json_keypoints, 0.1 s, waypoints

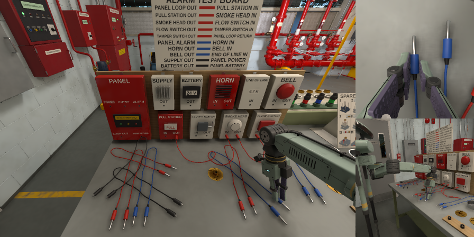R 644 -273 25, -30 -25 -92, -63 78 -1, 13. Base. Camera 243 21 569, 82 20 -53, 24 -97 0
{"arm": {"points": [679.5, -242.7, 134.9, 654.0, -286.1, 24.8, 633.6, -260.6, 24.3]}, "base": [0.0, 0.0, 0.000]}

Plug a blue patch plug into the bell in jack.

{"arm": {"points": [679.0, -243.4, 139.2, 648.8, -281.1, 28.9, 636.3, -265.5, 28.8]}, "base": [0.0, -0.1, 0.000]}
